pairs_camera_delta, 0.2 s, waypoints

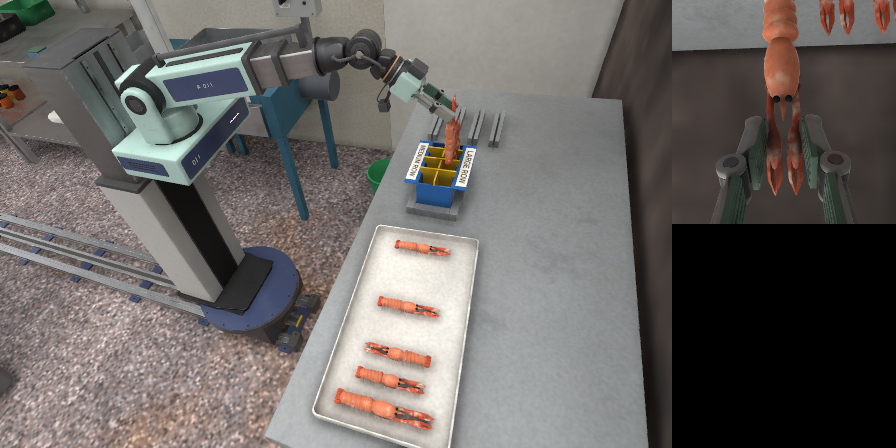R 250 -254 909, 83 53 14, 36 -72 59, 25. Base. Camera 799, -15 -67 -73

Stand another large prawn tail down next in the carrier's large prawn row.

position x=+3 y=+11 z=+12 rotation rx=+0.2 ry=+0.2 rz=+0.1 grip=-3 | base forward=+0 left=+0 turn_left=+0.0
